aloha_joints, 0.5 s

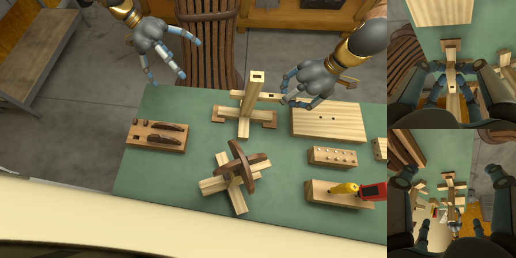R joints 75 80 -111 141 67 -50 -47, 477 -135 266, 20 54 -82, -47 79 40, 195, tips 0 -110 179, 110 0 178, 0 110 179, -110 0 178. L joints 68 64 -94 106 -101 85 70, 606 280 185, -5 -30 -95, 85 49 -20, 28, tips 0 23 178, 25 -5 177, 3 -24 177, -23 3 177. Torso joints 469. Base. Camera 990 -24 802, -41 -7 -91, 1 100 -8
[1.179, 1.109, -1.632, 1.858, -1.761, 1.491, 1.227, 0.14, 0.000, 0.023, 0.178, 0.025, -0.005, 0.177, 0.003, -0.024, 0.177, -0.023, 0.003, 0.177, 1.314, 1.389, -1.943, 2.453, 1.178, -0.869, -0.822, 1.00, 0.000, -0.110, 0.179, 0.110, 0.000, 0.178, 0.000, 0.110, 0.179, -0.110, 0.000, 0.178, 0.469, 0.000, 0.000, 0.000]

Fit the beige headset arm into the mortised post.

[1.136, 1.096, -1.644, 1.900, -1.783, 1.479, 1.311, 0.06, 0.002, 0.014, 0.172, 0.012, 0.008, 0.171, -0.009, -0.012, 0.171, -0.011, -0.009, 0.170, 1.314, 1.389, -1.943, 2.454, 1.178, -0.869, -0.822, 1.00, 0.000, -0.110, 0.179, 0.110, 0.000, 0.179, 0.000, 0.109, 0.178, -0.110, 0.000, 0.178, 0.469, 0.000, 0.000, 0.000]
